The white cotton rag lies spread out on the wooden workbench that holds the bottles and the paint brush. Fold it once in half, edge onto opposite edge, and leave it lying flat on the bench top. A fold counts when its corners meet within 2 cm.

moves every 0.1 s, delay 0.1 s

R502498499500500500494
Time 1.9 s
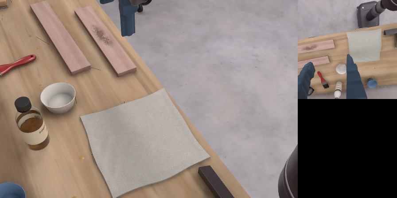C548 R488630424501600500548499412116e537535398

R511498492500495500500
R525499481500488500488
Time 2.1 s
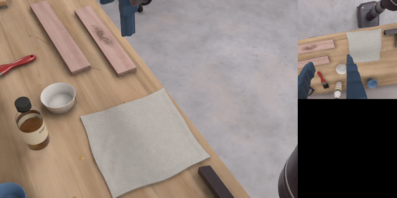C548 R488630423501600500549499413111e537535398

R534498474499483500500
R535498473499482499493
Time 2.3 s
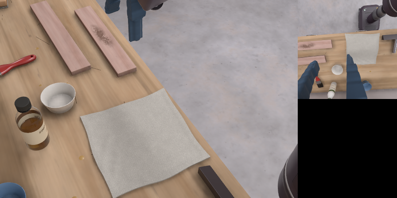C548 R494631418500600500558500419104e542531396

R533501475499482499500
R533503474498482498494
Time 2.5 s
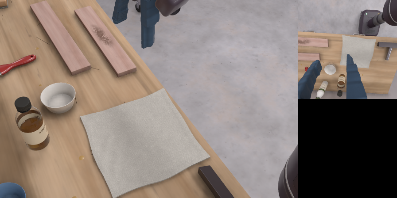C548 R502631412500600500569500428097e549527393

R533503475498482498500
R532505475498482498494
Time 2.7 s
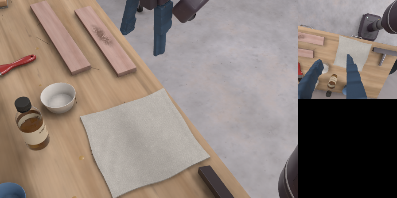C548 R509632406501600500578499438090e555524391

R531507475498482498500
R531509475498482498493
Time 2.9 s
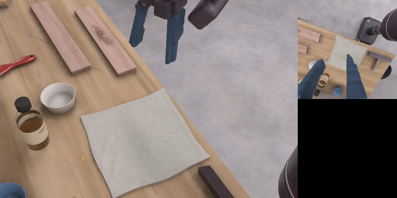C548 R515634401501600500586499449084e560522389

R528510478499483498500
R528511478499482498494
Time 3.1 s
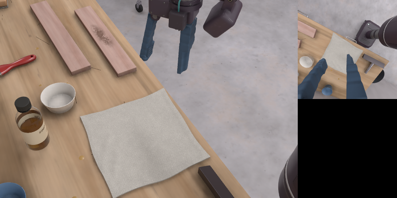C548 R521637396502600500592498462077e565521387

R527514478499482498500
R526517479499482498494
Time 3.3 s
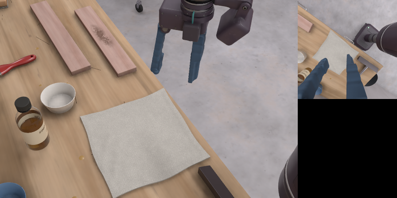C548 R527640391503600500597497475071e568521386

R525519480499482498500e504507495
R523521482499482499493e502508495
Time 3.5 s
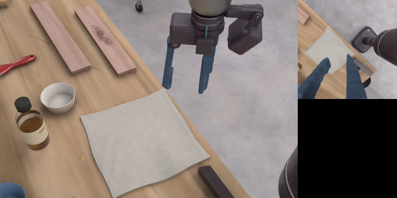C548 R533644386504600501599496488065e570522384

R523526483499482498500e498512496
R519529485499482499494e493515496
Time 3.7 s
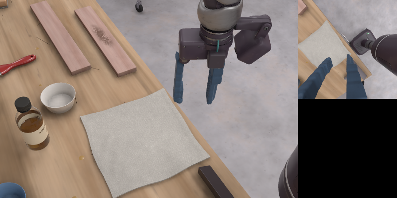C548 R537649382505600502600495503058e570523382

R518533486499482499500e488519496
R514536489499483499494e483522495
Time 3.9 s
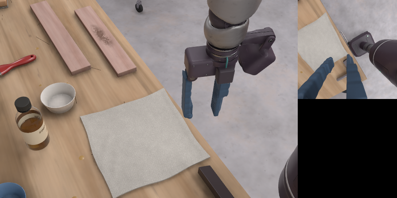C548 R541657379506600502598494516052e568527380

R511542492499483499500
R507546495500483500500
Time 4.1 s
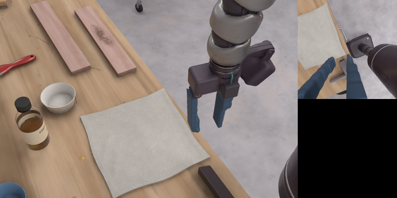C548 R544666377507600502595493529046e564531379

R504534497500488501500
R502512498
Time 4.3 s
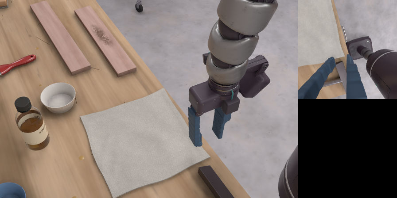C548 R545676376507600503591492541046e557539377

R502501499
hold
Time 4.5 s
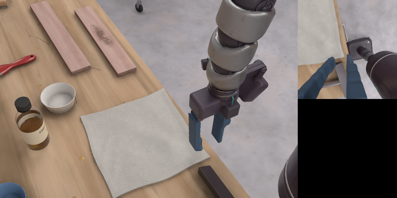C548 R545678376506600503590493543046e555542377

R501499500500500500500
hold
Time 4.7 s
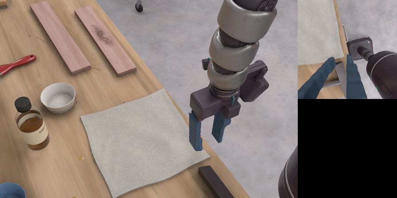C548 R545678376506600503590493542046e555542376

R502498500
R502497500
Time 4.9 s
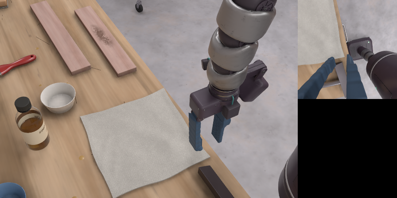C548 R545678376506600503590493543046e555542377

hold
hold
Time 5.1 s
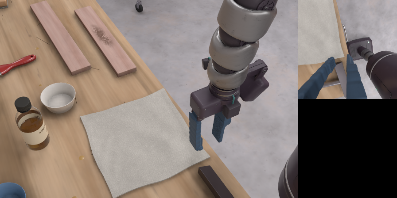C548 R545677376506600503590493542046e556542377

R501501499
R501512498
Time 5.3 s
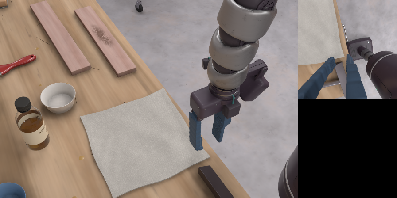C548 R545678376506600503590493542046e556542377

R500524498
R500529498
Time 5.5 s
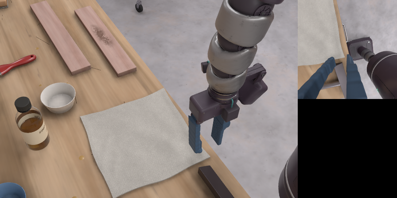C548 R545682375507600503590493542046e554544376

R500529498
R501521499
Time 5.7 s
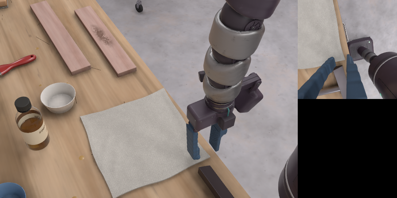C548 R545689375507600503590492542046e548550375

R501513499
R501506499
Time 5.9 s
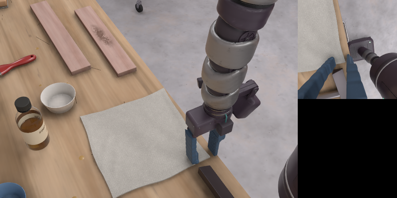C548 R545693375507600503590492542046e545555374

hold
hold
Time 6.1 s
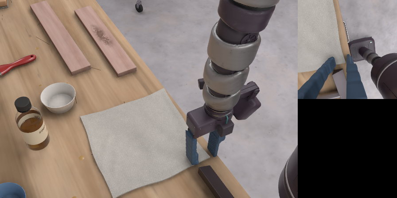C548 R544694375505600503590494542045e544556373

R499501499501499498500
R497500498501499497494
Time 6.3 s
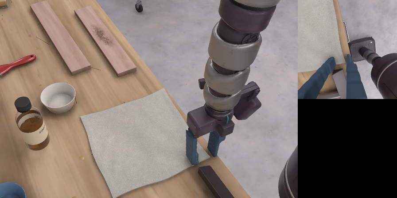C548 R544694375505600503590494542045e545556374

R495500497502500496500
R496501496502500496492
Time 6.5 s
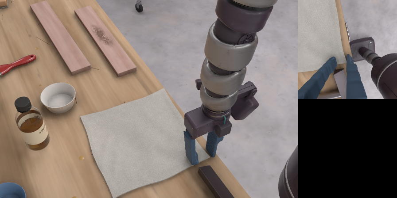C548 R543693374507600503590492543039e544556374

R495501496503500496500
R495500497503500495494
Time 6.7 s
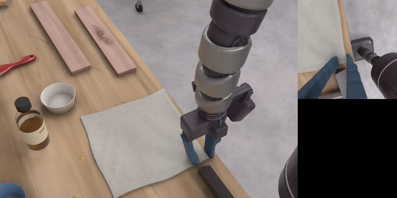C548 R542694373510599504590489543032e542556373

R493501497503500494500
R494500497504500493494
